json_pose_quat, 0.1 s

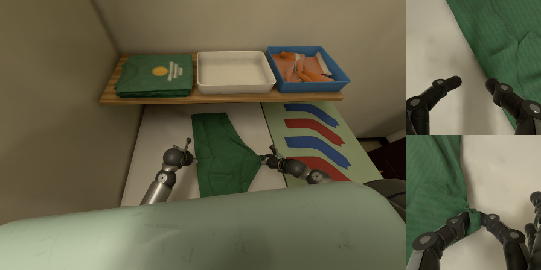R 392 -396 824, 57 11 -81, 34 -93 12, 0, tips 0 -11 146, 23 78 145, 0 7 148, -23 77 145. L 415 30 882, 36 -21 -91, -51 -86 0, 30, tips 0 25 145, 23 -103 129, 0 -23 146, -23 -102 129. Base. Head -6 59. Camera 119 -10 1596, 51 -6 -86, -11 -99 0
{"right": {"position": [0.392, -0.396, 0.824], "rotation": [0.002, 0.934, 0.185, 0.304], "gripper": 0.000, "thumb": [0.000, -0.011, 0.146], "index": [0.023, 0.078, 0.145], "middle": [0.000, 0.007, 0.148], "ring": [-0.023, 0.077, 0.145]}, "left": {"position": [0.415, 0.030, 0.882], "rotation": [0.056, 0.943, -0.257, 0.205], "gripper": 0.030, "thumb": [0.000, 0.025, 0.145], "index": [0.023, -0.103, 0.129], "middle": [0.000, -0.023, 0.146], "ring": [-0.023, -0.102, 0.129]}, "base": [0.000, 0.000, 0.000], "head": [-0.110, 1.026]}

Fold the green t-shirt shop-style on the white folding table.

{"right": {"position": [0.393, -0.399, 0.816], "rotation": [0.034, 0.940, 0.175, 0.291], "thumb": [0.000, 0.024, 0.122], "middle": [0.000, -0.042, 0.107], "ring": [-0.023, 0.078, 0.146]}, "left": {"position": [0.429, 0.054, 0.885], "rotation": [0.046, 0.954, -0.214, 0.207], "ring": [-0.023, -0.103, 0.129]}}
